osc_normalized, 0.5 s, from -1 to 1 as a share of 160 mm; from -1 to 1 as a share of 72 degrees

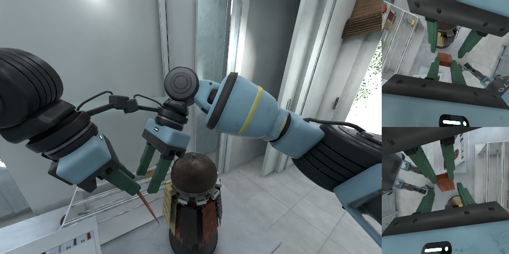R 441 70 398, -28 39 -87, 82 57 -1, 55. L 421 99 407, 26 -38 -89, -82 -57 0, 27. Base. Camera 212 -7 597, 94 -7 -34, -7 -100 0

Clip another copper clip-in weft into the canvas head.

[-0.043, 0.059, -0.135, 0.000, 0.000, 0.000, -0.01, 0.000, 0.000, 0.000, 0.000, 0.000, 0.000, 0.73, 0.000, 0.000, 0.000]
